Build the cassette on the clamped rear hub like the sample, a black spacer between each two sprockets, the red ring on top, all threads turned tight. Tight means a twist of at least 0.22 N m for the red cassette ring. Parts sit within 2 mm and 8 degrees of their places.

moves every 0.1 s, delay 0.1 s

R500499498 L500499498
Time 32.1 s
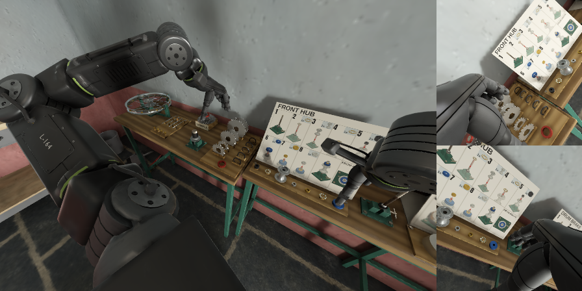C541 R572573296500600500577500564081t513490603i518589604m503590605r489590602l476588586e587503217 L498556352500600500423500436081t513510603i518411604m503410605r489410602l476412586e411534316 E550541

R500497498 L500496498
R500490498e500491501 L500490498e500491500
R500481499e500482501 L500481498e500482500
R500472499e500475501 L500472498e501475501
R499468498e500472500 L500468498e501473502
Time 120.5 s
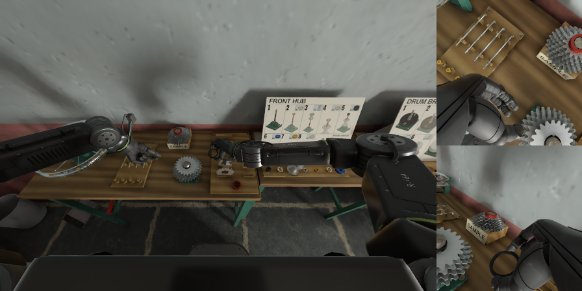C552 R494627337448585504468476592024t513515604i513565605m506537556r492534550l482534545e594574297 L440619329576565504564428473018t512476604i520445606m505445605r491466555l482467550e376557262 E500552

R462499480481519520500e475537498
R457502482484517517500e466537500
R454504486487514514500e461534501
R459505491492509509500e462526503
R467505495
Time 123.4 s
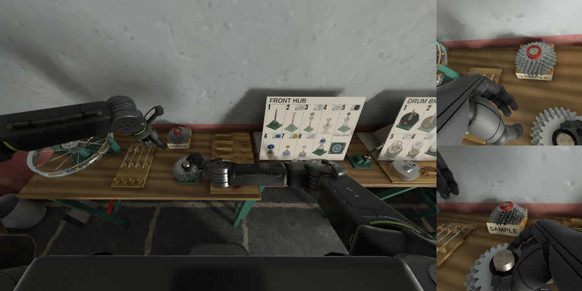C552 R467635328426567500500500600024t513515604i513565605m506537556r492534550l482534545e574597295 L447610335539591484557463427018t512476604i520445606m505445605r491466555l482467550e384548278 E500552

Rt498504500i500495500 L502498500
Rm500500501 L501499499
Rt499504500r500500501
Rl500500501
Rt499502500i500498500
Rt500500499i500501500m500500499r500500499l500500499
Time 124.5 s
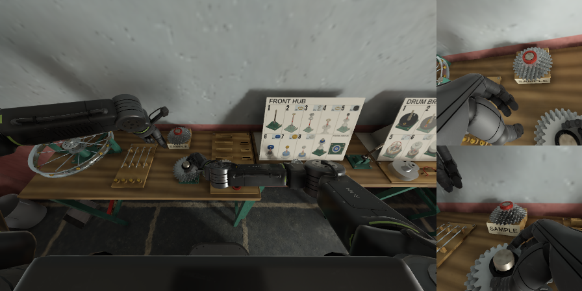C552 R467636328426567500500500600027t514513604i513567606m506537556r492535550l482534545e574597295 L447609336533593484554467423018t512476604i520445606m505445605r491466555l482467550e385547280 E500552

Rt499491500i500509499m500500504r500500503l500500502
Rt498491500i499508499m500500505l500500503
Rl500500501
R501499499i499499500m500500502r500500502l500500501
Rt499500500i500497500m499500502r500499503l501499503
R504494499t500506500i501493501m500500501r500499502l501499502
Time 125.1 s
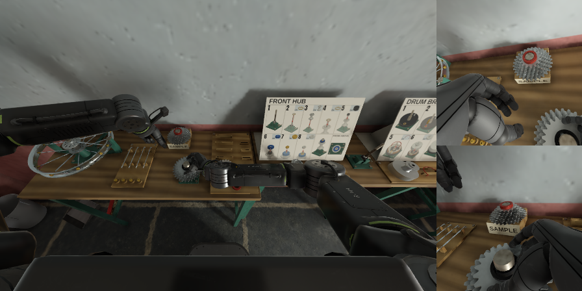C552 R467636328426567500500500600042t513502604i512577605m506537561r492535553l481534547e574597295 L447609335533593484554467423018t512476604i520445606m505445605r491466555l482467550e385547280 E500552

R508485498t500508500i501493500m500500498r500499499l501500500
R520478494502498499500t500508500i500494500l500500498 L510499498500502501500e507494508
R537476489504494498500t500499500i500502500m500500501r500500501l500500501 L526499495501505503500e517486519
R552479485508489496500l500500501 L546499493503509506500e532476533
R562482482511484495500i500504500 L561499490504513509500e549466543
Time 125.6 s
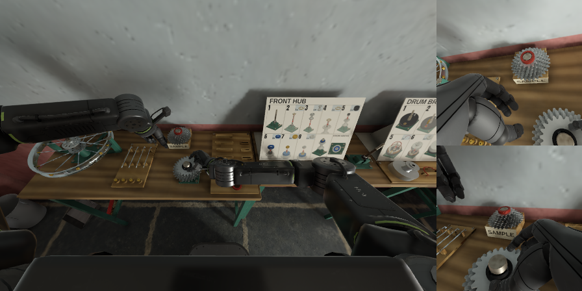C552 R473630327426568500498498600031t513510604i513569605m506537560r492534554l482533548e581593295 L450609335532593484553468422018t512476604i520445606m505445605r491466555l482467550e388544282 E500552

R566485481514480493500l500500501 L569502489505516512500e563466548
R568488481517477492500 L571506488506519514500e577468547
R568491484518474491500 L571511488507521515500e587471542
R567494487519473491500 L570515488507523516500e594478535
R566498490519472491500 L569521488507523516500e594492528
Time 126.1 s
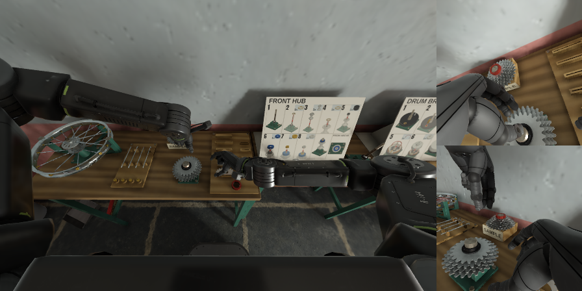C552 R499624320434575496470479593036t513506604i513573605m505537563r492534556l482533550e606578285 L476611331512598485538482409018t512476604i520445606m505445605r491466555l482467550e413531300 E500552

R566501493520473490500 L567527488507522516500e590508522
R567503494520473490500 L564532488507521514500e585520515
R568503495519473490500 L561536488506519513500e576533510
R569504495518474491500 L550540489505516510500e554550508
R570504495517476491500e517484466 L534542492504511506500e530558507
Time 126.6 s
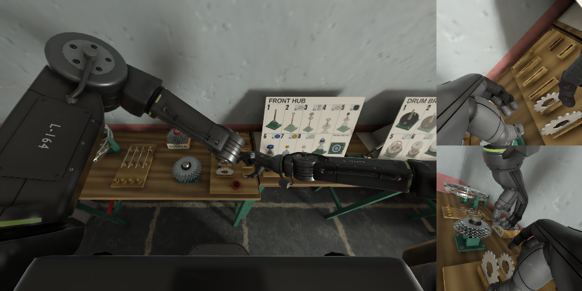C552 R527624317447585496435463566036t513506604i513573605m505537563r492534556l482533550e620560270 L503622328485599495510497401018t512476604i520445606m505445605r491466555l482467550e449533310 E500552

R567505494514479492500e514493467 L516540495502506503500e513554505
R560505494511483493500e510501470 L503533497e504541503
R546504495507488495500e507503478 L498523498e498526500
R528502497504493496500
R513501498 L498505499
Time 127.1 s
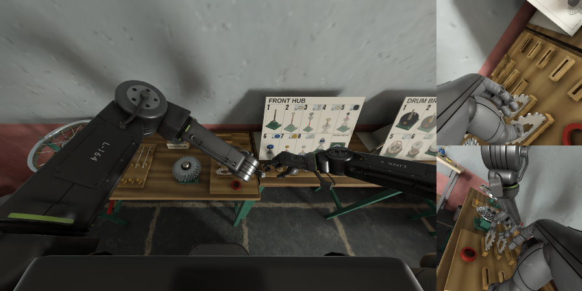C552 R553626316456590500417459537036t513506604i513573605m505537563r492534556l482533550e626557257 L511637326479598500500500400018t512476604i520445606m505445605r491466555l482467550e457552312 E500552

hold
hold
hold
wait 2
R498499499 L498499499
R497499500
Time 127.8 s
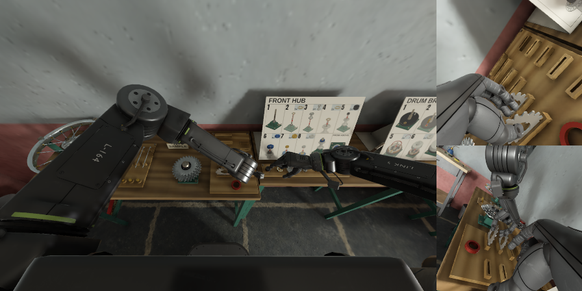C552 R557626316458591500415460534036t513506604i513573605m505537563r492534556l482533550e626557256 L511639326479598500500500400018t512476604i520445606m505445605r491466555l482467550e457553312 E500552

hold
L498500499
hold
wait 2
L499499498t500496500i500506500m500505500
L499499498501501500500
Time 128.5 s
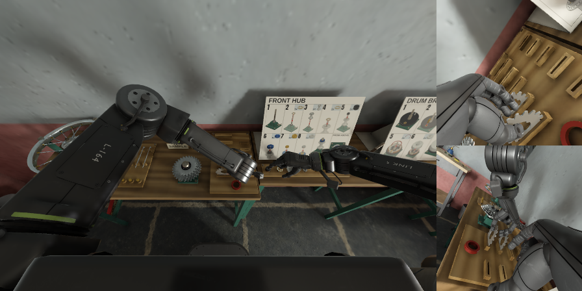C552 R556626316458591500415460534036t513506604i513573605m505537563r492534556l482533550e626557256 L511639326479598500500500400018t512476604i520445606m505445605r491466555l482467550e456553312 E500552

Lt500496500i500506500m500505500
Lt500496501i500507500m500505500
Lt500497500i500506500m500505500
Lt500496500i499506499m500505500
Lt500494500m500505500
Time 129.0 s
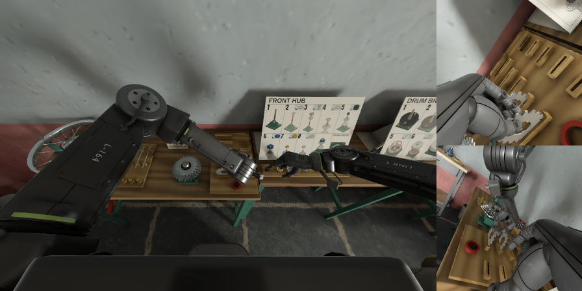C552 R556626316458591500415460534036t513506604i513573605m505537563r492534556l482533550e626557256 L511638326479598501499501400003t512470605i521455606m505454605r491466555l482467550e456553312 E500552

Lm500504500
Lt501496499i499503499m500501499
Lt501491496i499506498m499503497r500500498l500500499
Lt502486494i498509497m499506496l501500498
Lt502486494r500500497
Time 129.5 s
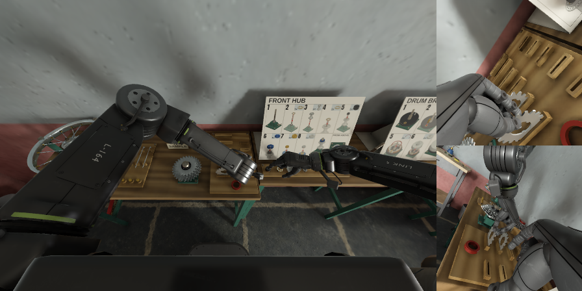C552 R556626316458591500415460534036t513506604i513573605m505537563r492534556l482533550e626557256 L511639326479598501499500400000t513468605i520457606m505456605r491466555l482467549e457553312 E500552

Lt502485494i497509496m500507497l501499498
Lr500500498l501500498
Lr500500498
L499497499t501485494r500500498l500500498
L498489499e499490500
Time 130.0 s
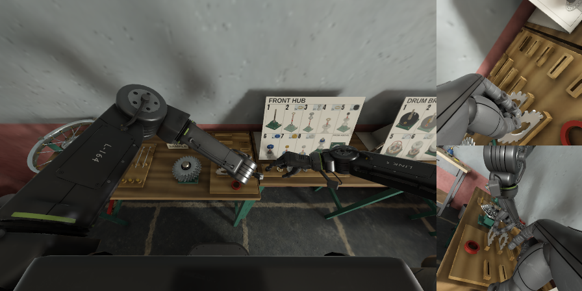C552 R556626316458591500415460534036t513506604i513573605m505537563r492534556l482533550e626557256 L511639326479598501499500400000t513467604i520458605m506457605r492466551l483467546e457553312 E500552

L496479499499498499500r500500498l500500498e497481500
L490471500497492493500e487468500
L482469500494486487500e476462499
L475473500492480483500t502485494i498508497r500499498l500499499e465464498
L470480500490478481500e455476497
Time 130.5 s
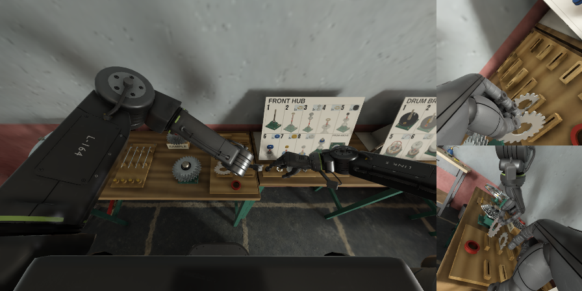C552 R556627316458591500415460534036t513506604i513573605m505537563r492534556l482533550e626557256 L507630326488599495509496400000t512467604i520458605m506457605r492466549l482467544e452545312 E500552

L468486501490477480500e448489496
L469489501490477479500e443499494
L470491500490476480500e444505492
L471493500490476480500e442511488
L472494499490477480500e443515485
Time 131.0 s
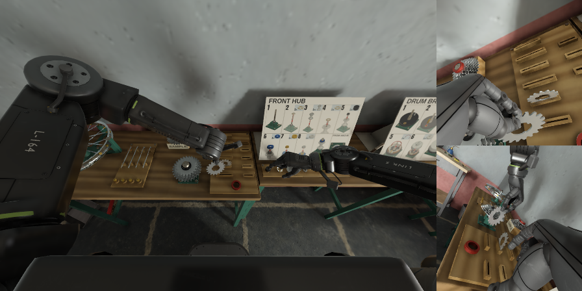C552 R556627316458591500415460534036t513506604i513573605m505537563r492534556l482533550e626557256 L496625326521596483537476410000t512467604i520458605m506457605r492465548l482466543e432540309 E500552

L473494500490477480500e445515482
L473494500490477479500e449513479
L473495499490477480500
L474495499490477480500
L474495498490477480500
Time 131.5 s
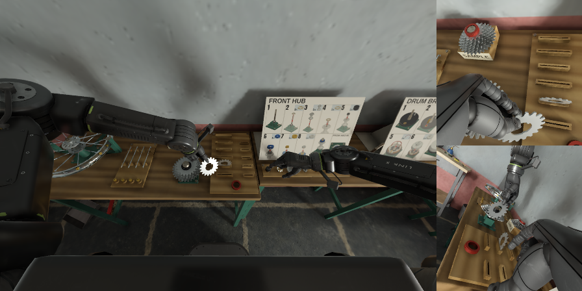C552 R556627316458591500415460534036t513506604i513573605m505537563r492534556l482533550e626557256 L486622326554582483553450431000t512467604i520458605m506457605r492465548l482466543e409545302 E500552

L474495498490477479500
L474495498490477479500
L473496498491477479500
L473497498490477480500
L472497499490477480500
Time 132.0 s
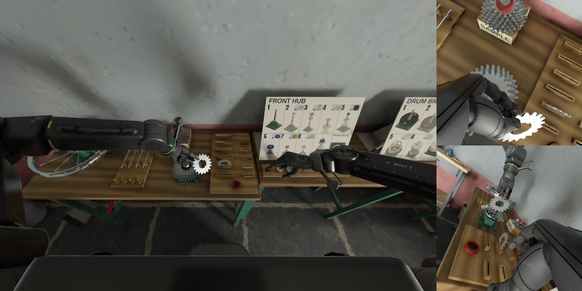C552 R556627316458591500415460534036t513506604i513573605m505537563r492534556l482533550e626557256 L477619326580560495553426459000t512467604i520458605m506457605r492465548l482466543e392551289 E500552

L472498499490476480500
L470499499491476480500
L468500499491477480500e477506462
L466502500491478480500
L466504502492480482500
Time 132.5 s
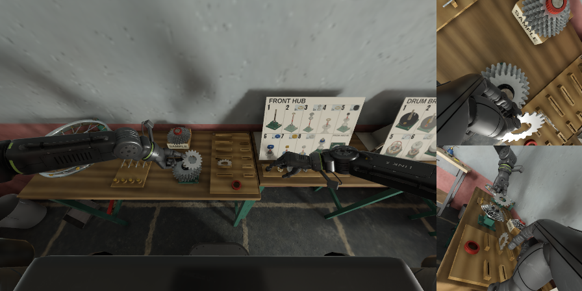C552 R556626316458591500415460534036t513506604i513573605m505537563r492534556l482533550e626557256 L465618327592536518538409487000t512467604i520458605m506457605r492465548l482466543e380555273 E500552

L475504502494486488500
L486502501
R500500499
L499500499500499499500
hold
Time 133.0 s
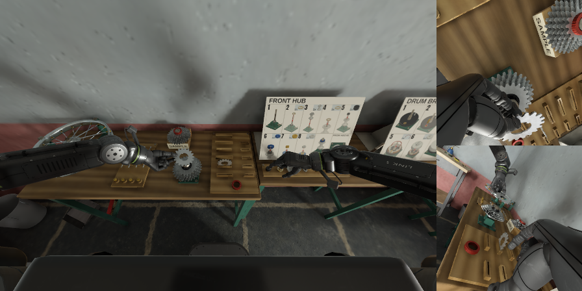C552 R556626316458591500415460534036t513506604i513573605m505537563r492534556l482533550e627557257 L457619328592525530527404498000t512467604i520458605m506457605r492465548l482466543e376556264 E500552

hold
hold
L500507499496499503500t503485494i498507497r500499499l500499499
L500514499493499506500
L501518499491498508500
L501518499492498508500
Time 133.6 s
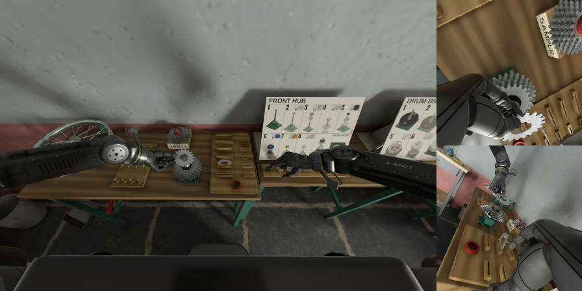C552 R556626316458591500415460534036t513506604i513573605m505537563r492534556l482533550e627557257 L457621328591528531529404501000t513468604i521459605m506457605r492465547l482465543e377557265 E500552

L500515499
L500512499497499503500
L500509499
L500507498
L500507499
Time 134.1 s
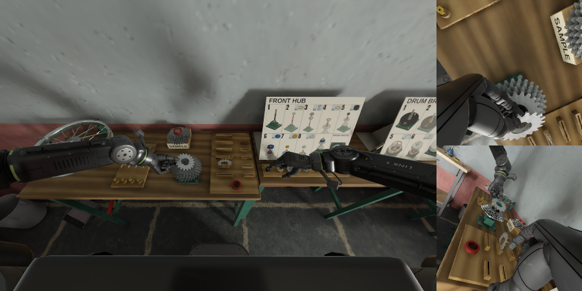C552 R556626316458591500415460534036t513506604i513573605m505537563r492534556l482533550e627557256 L457628328588536530535407509000t513468604i521459605m506457605r492465547l482465542e379558270 E500552

L500507499500500501500
L499506499500500504500
L499505499500500508500
L499504499500500511500
L500504499501500512500e506495512
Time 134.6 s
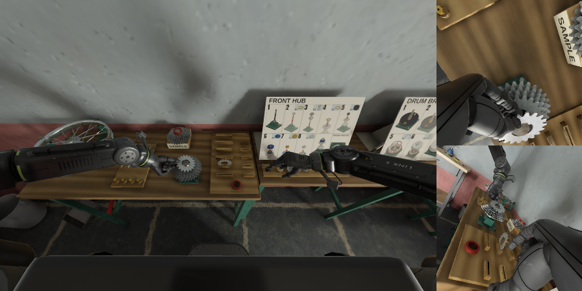C552 R556626316458591500415460534036t513506604i513573605m505537563r492534556l482533550e626557256 L457631328587540530539408510000t513467604i521459605m506457605r492465547l482465542e379558271 E500552

L500502499501500509500e506494511
L500501499
hold
hold
hold
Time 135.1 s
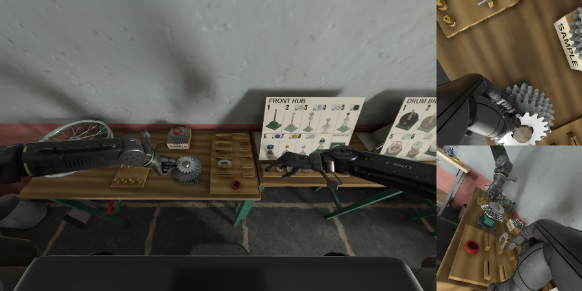C552 R556627316458591500415460534036t513506604i513573605m505537563r492534556l482533550e626557257 L457632328582549530549413509000t513467604i521458605m506457605r492465547l482465542e381557275 E500552

L498498499t502492497i498504498m499503498
L497497499t500499500i500501500m500501500
L495498499t500501500i500499500m500499500
L493501499t500501500i500498500m500498500
L491504499t500502500i500498500m500498500
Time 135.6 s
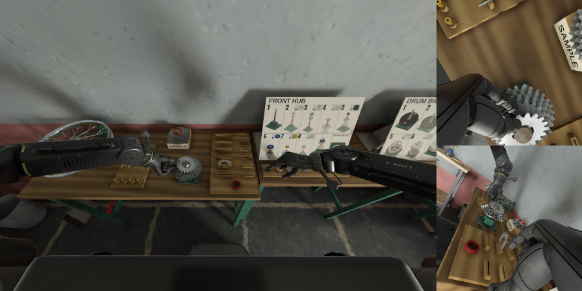C552 R556627316458591500415460534036t513506604i513573605m505537563r492534556l482533550e626557256 L456632328582549530549413509000t513469605i522457606m506456606r492465547l482465542e381557274 E500552

L489505499t500502500i500496500m500497500
L486504499t500508500i501486499m500490500r500500502l500501503
L484501499500501501500t500506500i501487501r500501503
L479492500501505503500t500504500i499492499r500501506l500502505
L476482501503510507500i499496500l500501503
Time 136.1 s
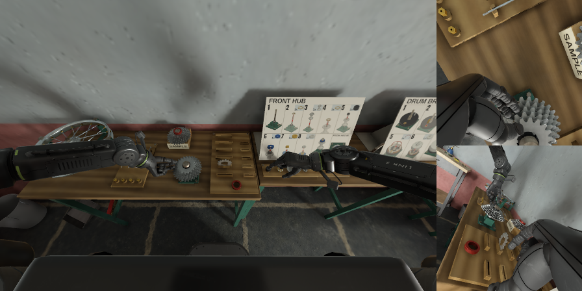C552 R556627316458591500415460534036t513506604i513573605m505537563r492534556l482533550e626557256 L451633328582550529549413509017t512476605i521447606m506446605r492465549l482466545e379557271 E500552

L476474501505517512500m499500500
L479470502506522515500r500500502l501500501
L481468503507524516500r500501502l501500503
L483469503507523515500r500500502l501500501
L487477501505516511500l500500502
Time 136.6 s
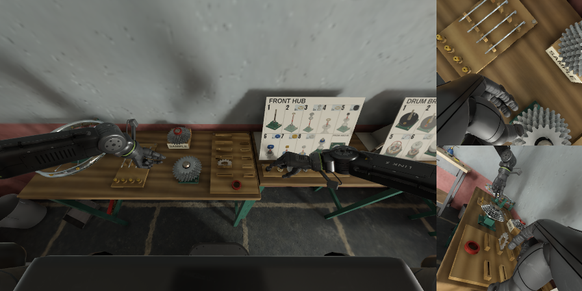C552 R556627316458591500415460534036t513506604i513573605m505537563r492534556l482533550e627557257 L442623329577562512563424487018t512476605i520445606m505446605r492466554l482467549e377553266 E500552

L493487500502509506500r500500501
hold
hold
hold
hold
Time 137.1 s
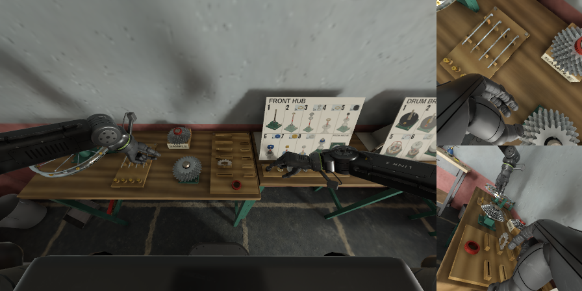C552 R556627316458591500415460534036t513506604i513573605m505537563r492534556l482533550e627557257 L439619329573568505567429478018t512476605i520445606m505446605r492466556l482467550e376551265 E500552

hold
hold
L501500498
hold
L501500499
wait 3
R502497486 L493503483502504501500t500501500i500498500m500498500
R505495472 L486507467504509502500t500507500i500492500m500492500
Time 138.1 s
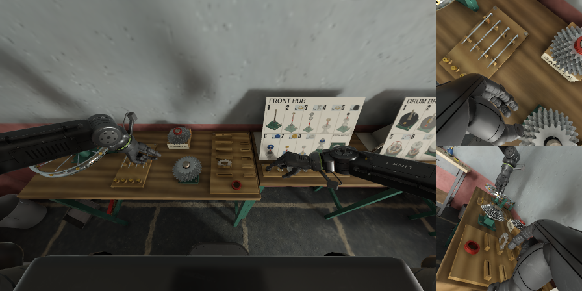C552 R556627316458591500415460534036t513506604i513573605m505537563r492534556l482533550e627557257 L439619329573568505567429478018t512476605i520445606m505446605r492466556l482467550e376551265 E500552

R507492457 L477511448507515503500t500513500i500487500m500487500
R509490446 L473513436509520504500t500517500i500484500m500483500
R510490441 L471515431511524505500t500518500i500483500m500482500
R510490441 L472516430512527505500t500518500i500482500m500482500e498512412
R510491441 L475519433512529506500t500517498i499486499m500483499e505509414
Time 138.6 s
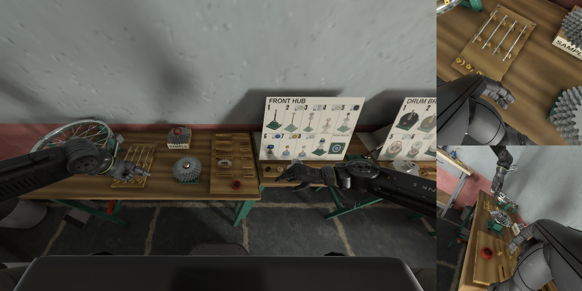C552 R560624300458591501415460534036t513506604i513573605m505537563r492534556l482533550e630556238 L431623309571571497563435457053t512493605i520428606m505427606r492466556l482467550e371555242 E500552

R511490441 L479522436512530506500i499490498e512505421
R511490441 L484527440512531507500i500495498e515500433
R511490441 L488530443512531507500m500498500e514490449
R509492447 L493534447513531506500e509481470
R508493455 L497537451513530506500e504478490
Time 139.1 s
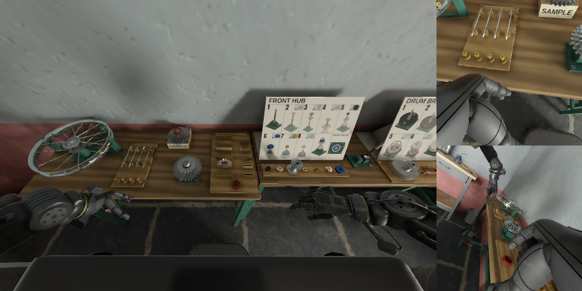C552 R564620276458591501415460535036t513506604i513573605m505537563r492534556l482533550e625553210 L422633283559578482542451424081t512510603i520414605m505411605r492466556l482467550e375556211 E500552

R505495471 L501541455513530506500e498483506
L504541460512529506500e495493512
L506535469509525505500
L506527477507519504500
L505521484505514503500e499510504
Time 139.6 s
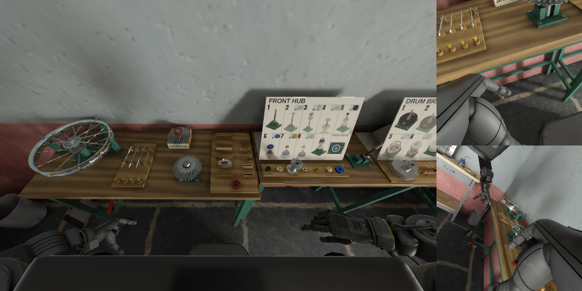C552 R566618264458591501415460534036t513506604i513573605m505537563r492534556l482533550e619550198 L422650264543587475509469405081t512510603i520414605m505410605r492466556l482467550e375551211 E500552

L504518487505511503500e496507515
L504518488505511503500e492502527
L504518487504512503500e490501537
L505519487504513502500e491504542
L507520486505513502500e493508543
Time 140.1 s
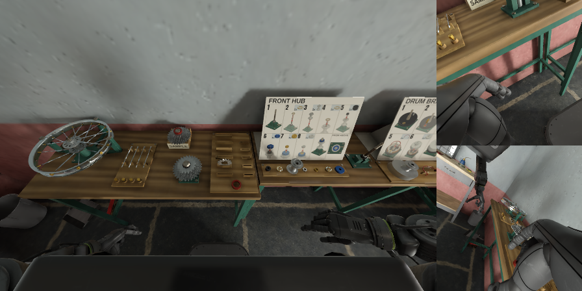C552 R566618264458591500415460534036t513506604i513573605m505537563r492534556l482533550e619550198 L423659258534591475493476403081t512510603i520414605m505410605r492466556l482467550e373554218 E500552

L508520486506513502500e495512540
L509520486506513502500i500497499
L509528481508517503500
L511538474510523504500e506540548
L515546466512528504500e512552545
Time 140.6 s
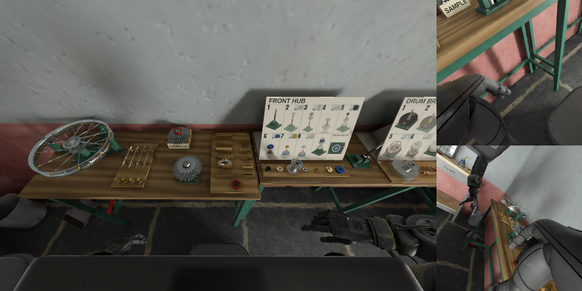C552 R566618264458591500415460534036t513506604i513573605m505537563r492534556l482533550e619550198 L425668252525594476474483405081t512510603i520413605m505410605r492466556l482467550e371559235 E500552

R500500500 L520549462512530505500e517559532
L524551457513530505500e521563514
L528551453513530506500e524564496
L532550449512529506500e527562483
L535548447511527506500e532560479
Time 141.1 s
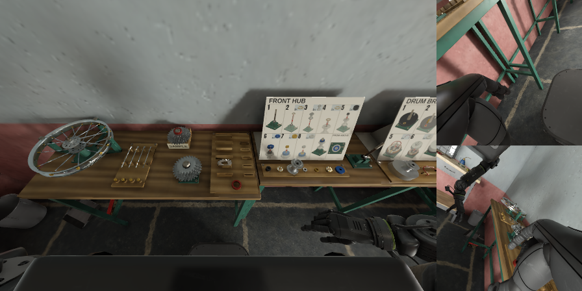C552 R566618264458591500415460534036t513506604i513573605m505537563r492534556l482533550e619550197 L433689236511598486438496422081t512510603i520412605m505410605r492466556l482467550e378583247 E500552

L539545445510525505500
L541541446509522505500
L539535451507516504500
L533528459
L523518472
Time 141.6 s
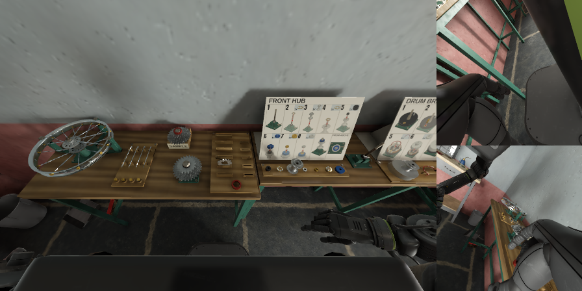C552 R566618264458591500415460534036t513506604i513573605m505537563r492534556l482533550e619550198 L448708215501600499415500447081t512510603i520412605m505410605r492466556l482467550e393607238 E500552

hold
L504503496
hold
hold
hold
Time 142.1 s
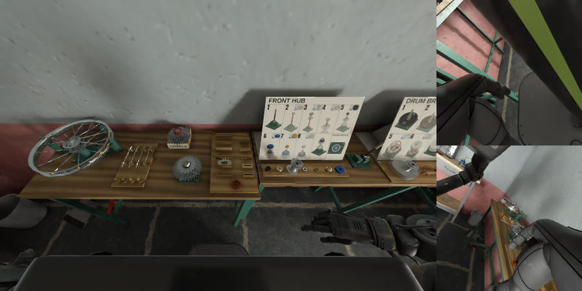C552 R566618264458591500415460534036t513506604i513573605m505537563r492534556l482533550e619550198 L454712208500600501413500450081t512510603i520412605m505410605r492466556l482467550e399613234 E500552

hold
hold
R500500501 L499501501
hold
hold
R500500501
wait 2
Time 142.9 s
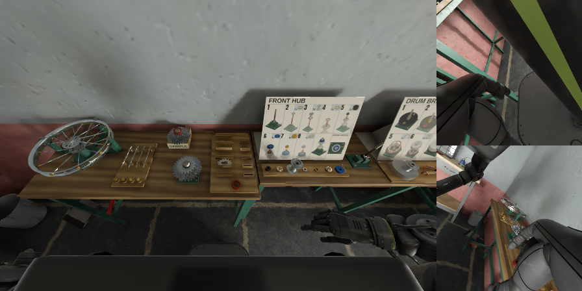C552 R566618264458591500415460534036t513506604i513573605m505537563r492534556l482533550e619550198 L454712208500600501413500450081t512510603i520412605m505410605r492466556l482467550e399613234 E500552

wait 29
R500502500 L499502500
R500506500e500508499 L499506500e501507502
R500511500e500513499 L500511500e500512502
R499516500e499518499 L500516501e500517502
R499520500e500521500 L500520500e499520501
R499524500e500525500 L499524500e500524501
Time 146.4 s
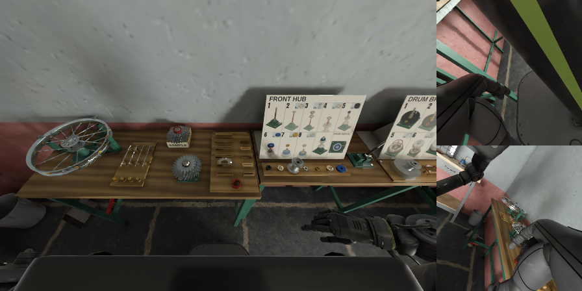C552 R566618264458591500415460534036t513506604i513573605m505537563r492534556l482533550e619550198 L454713208500600501413500450081t512510603i520412605m505410605r492466556l482467550e400613235 E500552

R500528500e501527501 L499529500e501527500
R500532501e502529503 L499533501e503530499
R500532501e502529503 L500532501e503530499
R500531501e501528502 L500530500e502529500
R500528500e500528501 L500528500e501528500
